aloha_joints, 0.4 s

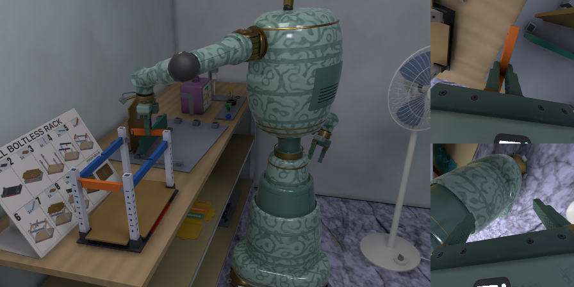R joints 22 -5 116 65 125 98 46, 77 -342 600, 0 49 -87, 1 -87 -49, 110. L joints 98 102 -114 112 -124 85 30, 280 528 960, 0 0 -100, 68 -73 0, 11. Torso joints 397. Base. Camera -946 1302 1566, 67 -61 -42, -68 -73 -2
[1.712, 1.788, -1.985, 1.961, -2.157, 1.481, 0.519, 0.10, 0.389, -0.096, 2.033, 1.131, 2.174, 1.711, 0.808, 1.00, 0.397, 0.000, 0.000, 0.000]

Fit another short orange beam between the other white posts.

[1.712, 1.786, -1.983, 1.963, -2.161, 1.486, 0.523, 0.00, 0.388, -0.092, 2.032, 1.125, 2.173, 1.710, 0.811, 1.00, 0.397, -0.017, 0.020, 0.034]
